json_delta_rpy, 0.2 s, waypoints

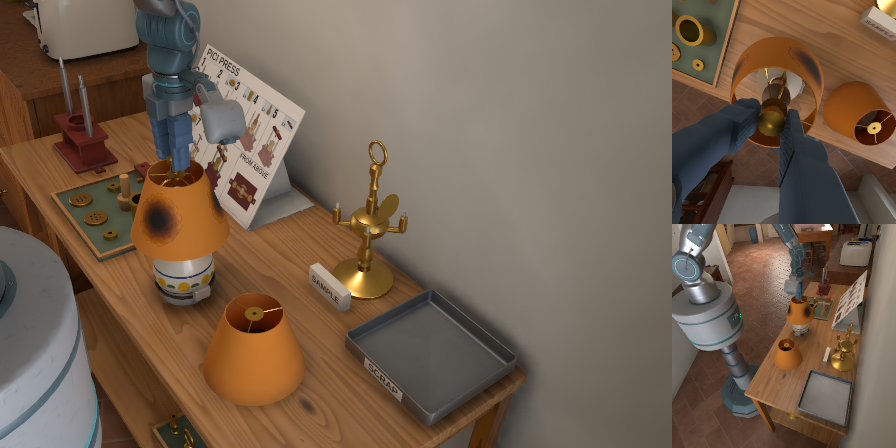R 516 162 305, -1 0 -100, -9 -100 0, 25. Base. Camera -142 -660 948, 65 47 -59, 62 -78 7

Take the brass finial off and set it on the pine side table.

{"arm": {"position": {"x": -0.6, "y": 0.0, "z": 2.6}, "rotation": {"roll": -0.1, "pitch": -0.3, "yaw": -0.1}, "grip": 0.00}, "base": {"forward": 0.4, "left": -0.9, "turn_left": 0.1}}
